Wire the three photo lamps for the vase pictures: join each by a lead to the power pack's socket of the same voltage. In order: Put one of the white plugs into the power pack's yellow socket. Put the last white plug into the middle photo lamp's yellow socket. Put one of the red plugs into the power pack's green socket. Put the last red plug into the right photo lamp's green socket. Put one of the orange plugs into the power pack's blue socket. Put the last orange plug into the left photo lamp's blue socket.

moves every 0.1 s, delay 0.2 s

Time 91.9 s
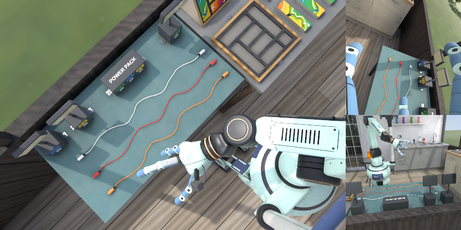C582 R496675235425550457446489583142t500418647i571541647m429541647e618603248

hold
B500502500
B501506500
B501511500
B502516500
B502521500
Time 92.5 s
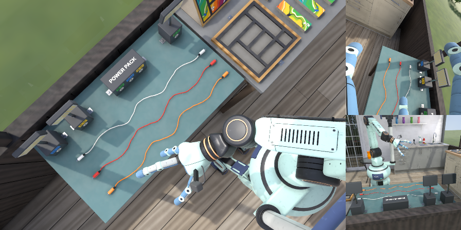C582 R494675234425550457446490583142t500418647i571541647m429541647e616603246

B502526500
B503530500
B504533500
B504535500
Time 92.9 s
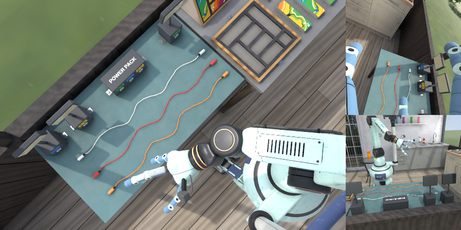C582 R485675227425550457446489583142t500418647i571541647m429541647e607603240

B503536500
B503536500
B504535500
B504534500
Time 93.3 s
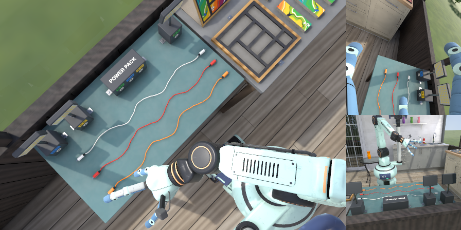C582 R473675217425550457446489583142t500418647i571541647m429541647e595603230

B503532500
B503528500
B503524500
B502520500
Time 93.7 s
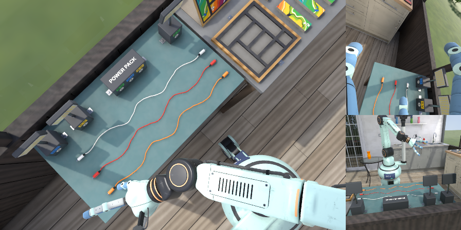C582 R461676209425550457446489583142t500418647i571541647m429541647e584603222

B501515500
B501510500
B501505500
hold
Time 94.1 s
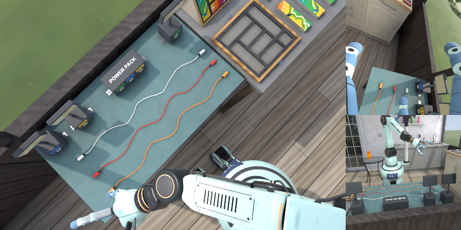C582 R456676204425550457446489583142t500418647i571541647m429541647e578603217

hold
hold
hold
hold
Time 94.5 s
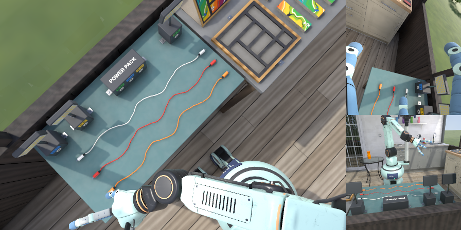C582 R456675205425550457446489583142t500418647i571541647m429541647e578603217

hold
R501502507500503499500t500503500i497498500m503498500
R501504516500507498500t500512500i490494500m510494500
R503507526500512498500i490494500m510494500
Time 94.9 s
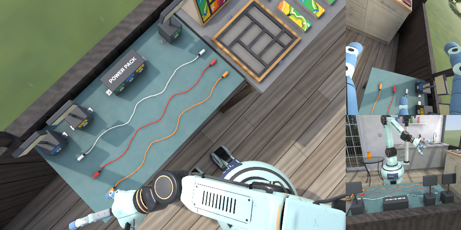C582 R456676206424550458447490584142t500419647i570540647m430540647e578603217

R504510534500516497500t500510499i491495499m509495499
R507513541500519496500t500507499i491495499m509495499
R510515546500521495500t500506500i490495500m510495500
R512515548500522495500t500505500i489494500m511494500
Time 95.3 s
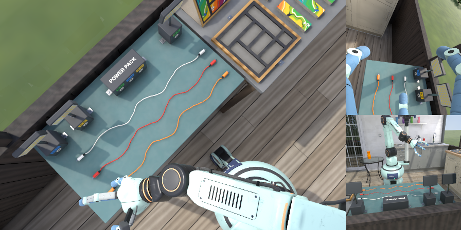C582 R458680220419553475466492594117t500433646i557533647m443533647e581603215

R514517549500522494500t500506500i489494500m511494500
R516518548500522494500t500507500i490494500m510494500
R518519547500523494500t500508500i490494500m510494500
R519519546500523494500t500509500i490494500m510494500
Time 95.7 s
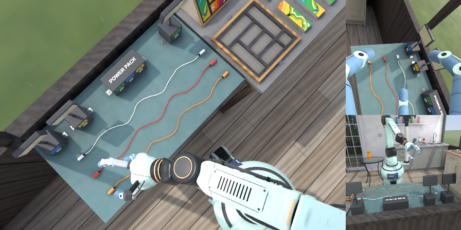C582 R464687242420560501497495600092t500440646i545526646m455526646e582603213

R520520545500522494500t500509500i490494500m510494500
R521521544499521494500t500509500i490494500m510494500
R522522543499521493500t500512500i490494500m510494500
R523523543500522492500t500512500i490494500m510494500
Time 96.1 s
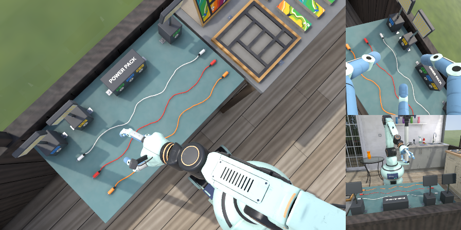C582 R474696262429566524528496596067t500451646i533519647m467519647e579603212

R523523543500521493500t500512500i490494500m510494500
R524523543499521493500t500512500i489494500m511494500
R524524542500521493500t500512500i489494500m511494500
R524524541500521492500t500512500i493496500m506496500
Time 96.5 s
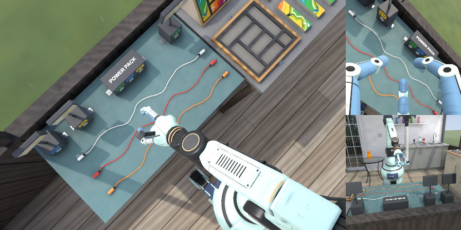C582 R485706281447573542556493583039t500466647i521512647m479512647e571603216

R524524541500521492500t500512500i495497500m505497500
R524525541500521492500t500512500i497498500m503498500
R524526541501521492500t500507497i488493494m512493494
R523526541502521492500t500504500i499499500m502499500
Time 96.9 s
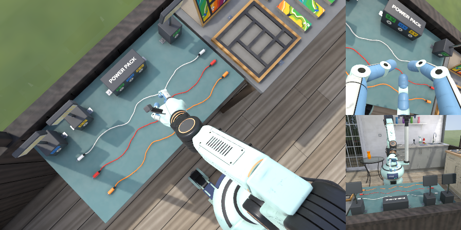C582 R497717299470579554577486562018t500481647i514508647m486508647e560605225

R521526541502521492500t500509496i489493494m511493494
R520527541502521492500t500518491i481489486m519489486
R519528541503520492500t500499501i504503502m496503502
R517529541504520493500
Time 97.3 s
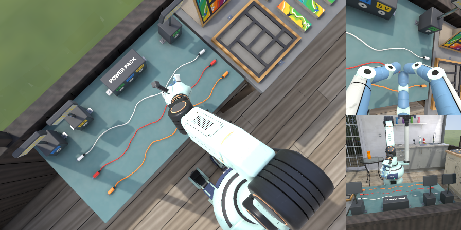C582 R508728316497580560590476535000t500491643i506502643m494502643e548612239

R516531542505521493500m493505503
R514531542507521493500m496502502
R513532541508521493500
R511533538509521493500i501500500
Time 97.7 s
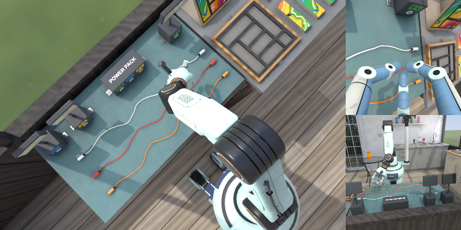C582 R516741334525575562594465505012t500486646i512507646m488507646e535625256

R509534536510521493500
R507531530511519494500
R507527524510516495500
R505521516508512496500
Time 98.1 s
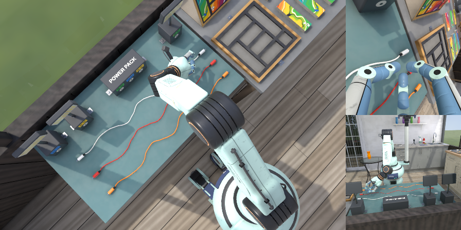C582 R522754349550563559586458472013t500486646i512507646m487507647e524646271

R504516511507509497500
R502511507505506499500
R502508504503504499500
hold
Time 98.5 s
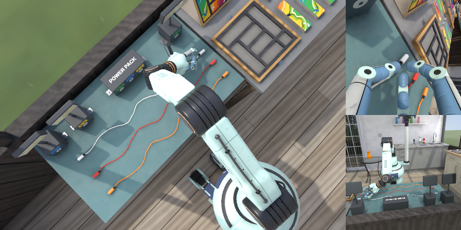C582 R524761355562555556579458455013t500486646i513507646m487507647e520660277

hold
hold
hold
R506503504500500501500
R513506508
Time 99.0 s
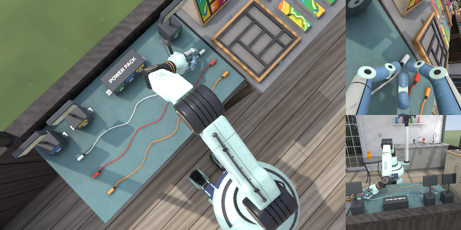C582 R525762355563554556578458453013t500486646i513507646m487507647e519661277

R516509509
R515510508500499500500
R510511506
R506510503501499499500
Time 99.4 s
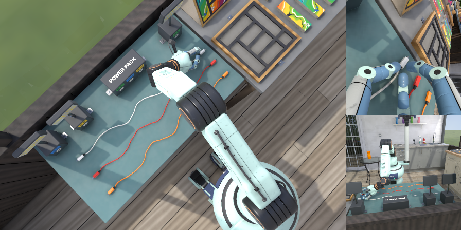C582 R530765358563554556578458453013t500486646i513507646m487507647e522663280

R503506501
hold
hold
R500502501t500504501i496498500m504497500
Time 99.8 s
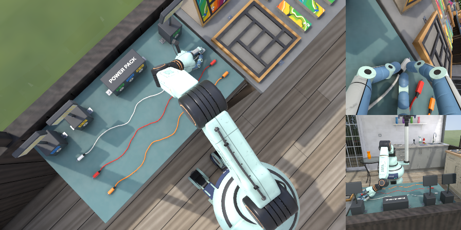C582 R532768359562553557578458454012t500486646i513507646m488507647e522665281

R500503501
R501503501t500500501i499500500m501499500
Rt500501499i496498498m504496497
R501503500t500506497i491495495m510493494
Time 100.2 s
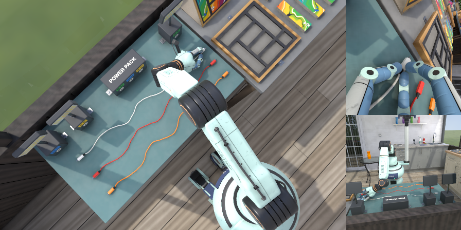C582 R532768360562553557578458454006t500490647i510506647m491507647e522665282

hold
hold
hold
R501498500
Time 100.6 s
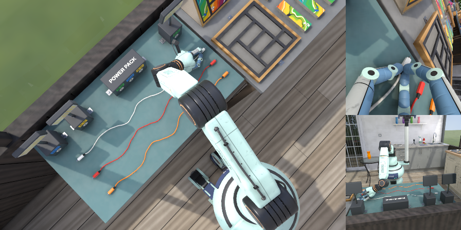C582 R532769360562553557578458454002t500491646i507504645m492507646e522666282

R500493499499499501500
R496486496498496502500t500504498i496497498m507494496
R491480492496492503500i498499499m505494497
R485479488494486505500t500504498
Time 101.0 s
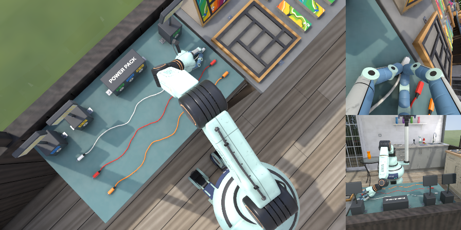C582 R532767359561554558579458455001t500491646i506503644m493507646e523661280

R481480485492481506500i497499499
R477483481490477506500t500505498i496498498m507494496
R473486479490474505500t500506497
R470489478491472504500i495498497m508493495
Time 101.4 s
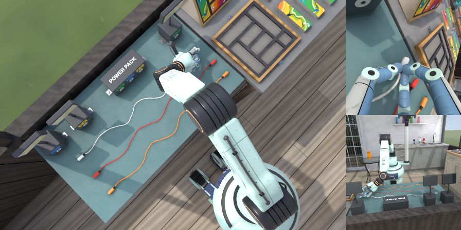C582 R524758354542564564590462479001t500490646i506503645m493507647e527645272

R469491477492471503500
R468494477496470501500
R468497477499469500500
R468500477503469501500
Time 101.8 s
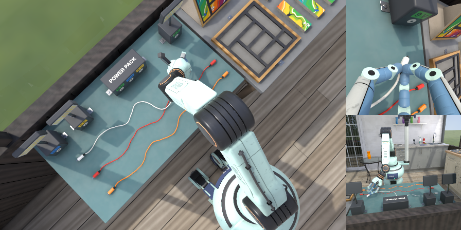C582 R510754344510573567591466523001t500490646i505503644m493506647e531634265

R468501478507470502500
R468504480510472503500
R469506482512473505500
R472508486512476507500
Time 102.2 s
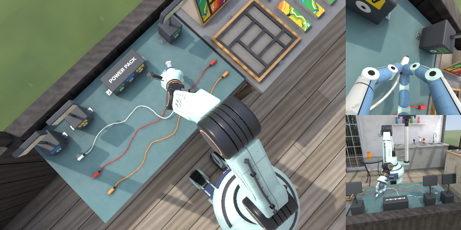C582 R495754335479568570572463558001t500490646i505503644m493506647e530633263

R476509489511480508500
R481510492509485508500
R484510495506489507500
R488510499504492505500
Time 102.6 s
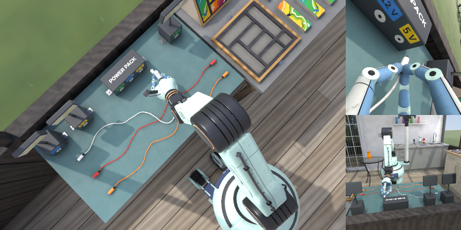C582 R483757329451554569554457572001t500490646i505503644m493506647e527641268

R493509501503496503500t500504498i498499499m505495497
R497506501
hold
R500500500500499500500
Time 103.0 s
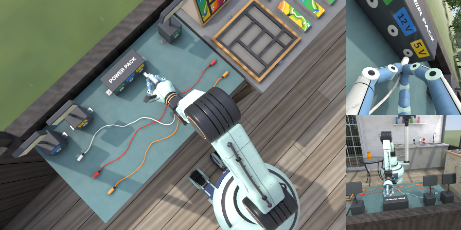C582 R478761328442547566550456575001t500490646i506503644m493506647e525647272

hold
hold
hold
hold
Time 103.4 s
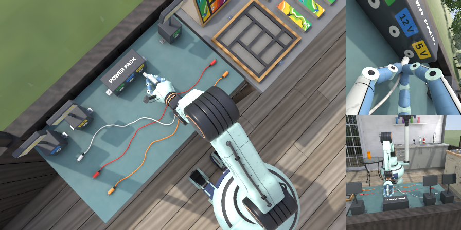C582 R478761328441547566549456575001t500490646i506503644m493507647e525647272

R499501501501502501500
R498502502501503501500
R497502503
R496500504
R495499504
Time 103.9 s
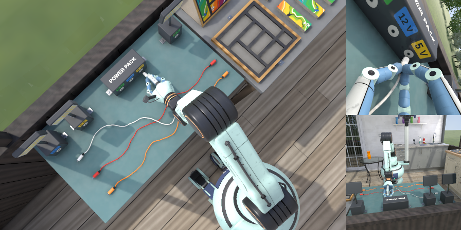C582 R478761329442546568551456573001t500490646i506503644m493507647e524648272

R495500504
R493500506501500501500
R491500508502500502500t500505498i497499499m506494496
R490501510504500503500m507494496
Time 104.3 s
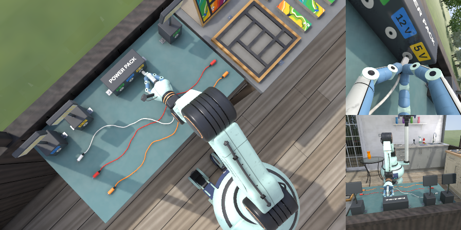C582 R476761330443546568551456573001t500490646i506503644m492506647e523649272

R490501510505500505500
R492501508504500504500
Ri497498498
hold
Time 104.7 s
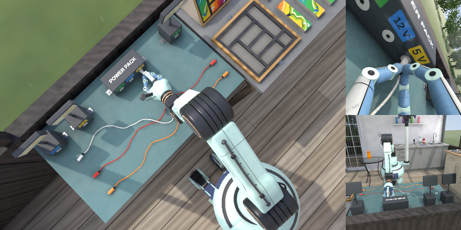C582 R474761332441540570553454571001t500490646i505503645m492506647e522652274

hold
R497500504
R501500500
R501501500
hold
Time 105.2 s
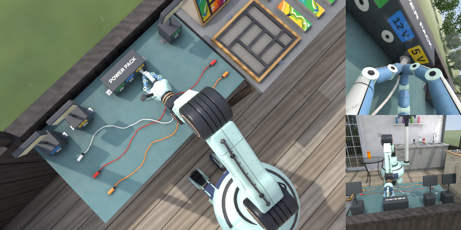C582 R475761332440539570554454571001t500490646i505502644m492506647e522652274

hold
Rt500506497i496498498m508494495
R500500501i495498498
R500499500t500504498i498500499m505495496
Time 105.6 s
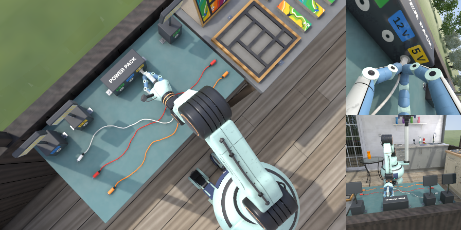C582 R475761332440538571554454571001t500490646i505502644m492506647e522652274

R500497500500500499500t500499499i503503501m500499498
R499493496498498498500t500496500i507504502m496501500
R497488491496496497500t500496500i507504502m495501500
R492487485494492494500
R486487479492487491500m498501500
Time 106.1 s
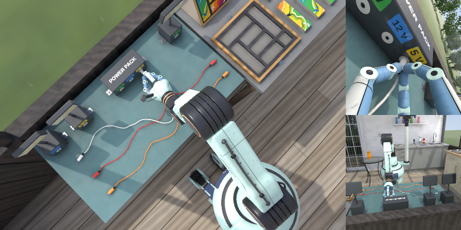C582 R474758330439542568551455573009t500487646i510506646m489507646e523648272

R480487473490482488500
R475488469489479486500
R472491466490477486500
R470493464492475487500
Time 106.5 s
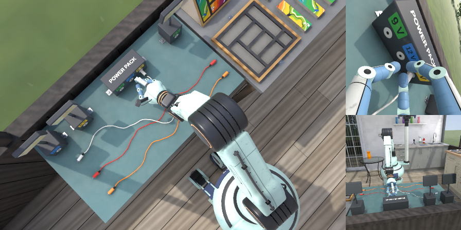C582 R465754318434560545524460588013t500485646i513507647m487507646e528636264

R468495462495473488500
R466497461497472491500
R465500459499472495500
R464502458499472498500
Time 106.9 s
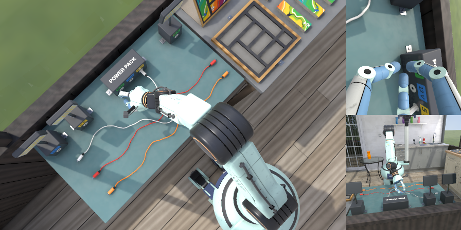C582 R451751301434574514482466592013t500485646i513507647m487507646e526633259

R464503457499471502500
R464504458498471505500
R464506459497472508500
R464508460496474509500
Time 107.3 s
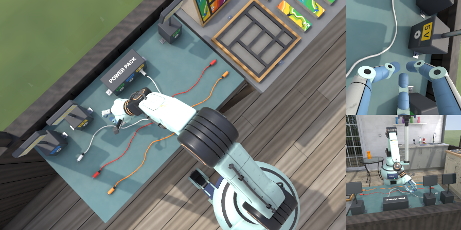C582 R435753283433573486446466577013t500485646i513507647m487507646e519639258

R464510460494474510500
R465512461493475511500
R470515466493479510500
R475517471494484508500
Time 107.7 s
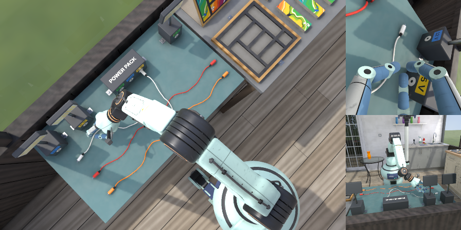C582 R420756265436562456425461554013t500485646i513507647m487507646e508653260

R482517480496490505500
R489514488498494503500
R496508494
hold
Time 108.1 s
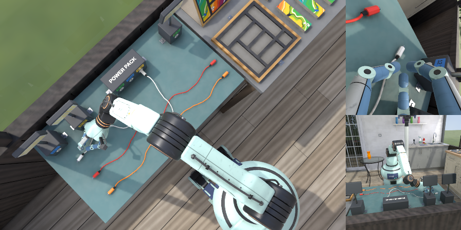C582 R411763256440555441420458542013t500485646i513507647m487507646e501668260

R500500500
hold
R499500499
R497502494
R495504489500500499500
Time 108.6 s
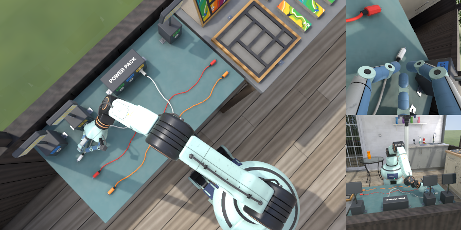C582 R411764255440554441420458542013t500485646i513507647m487507646e500668260

R494506487500499499500
R494507488
R496509492499499501500
R498509495
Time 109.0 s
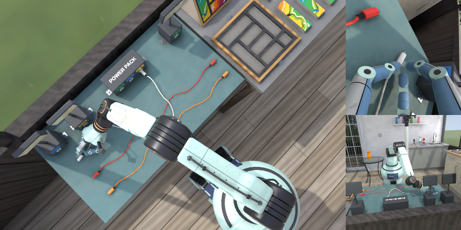C582 R409766251441555440419458541013t500485646i513507647m487507646e498670258

R499506498
hold
hold
Rt500500501
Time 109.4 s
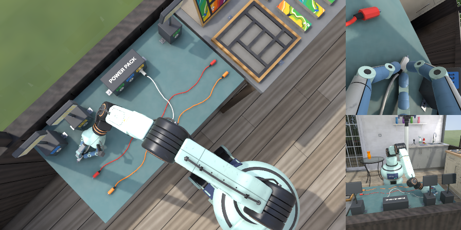C582 R408768249441553439419458541013t500486646i513507647m488508646e497673258

Rt500504501i496498500m503497501
R500502500
R500503500t500502500i498499500m502498500
Rt500503498i495498497m504497497
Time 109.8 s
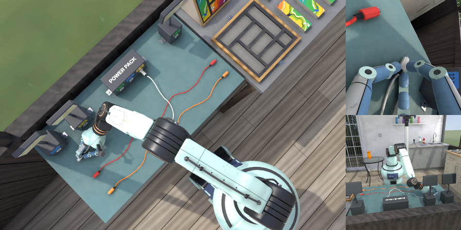C582 R408768249441553439419458541009t500488647i511506647m489507647e497673258

R499503500t500507497i491495495m509493495
Rt500507497
hold
Rm507494495
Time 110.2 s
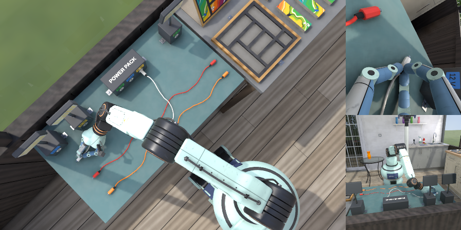C582 R408769249441553439419458541002t500491646i507504645m492507646e497673258

hold
R500500500
R500496500
R501489501500503500500t500505498i495497498m505494497
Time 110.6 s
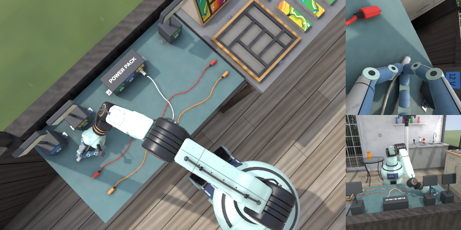C582 R408769249441553439419458541002t500491646i507504645m492507646e497673258

R503482502501507499500t500504498i497498499m504495497
R505478504501513499500
R507479506501519499500
R509482507501523498500
